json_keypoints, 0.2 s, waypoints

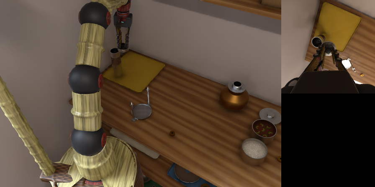R 724 34 264, -1 11 -99, 0 -99 -11, 22. Base. Camera -483 -343 1141, 68 17 -72, 18 -98 -7
{"arm": {"points": [725.0, 20.8, 382.9, 724.0, 54.7, 266.0, 723.9, 13.3, 261.4]}, "base": [0.0, 0.0, 0.000]}

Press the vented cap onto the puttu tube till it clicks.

{"arm": {"points": [751.0, 53.3, 385.3, 749.8, 78.6, 267.5, 749.8, 58.8, 265.0]}, "base": [0.7, 0.1, 0.000]}
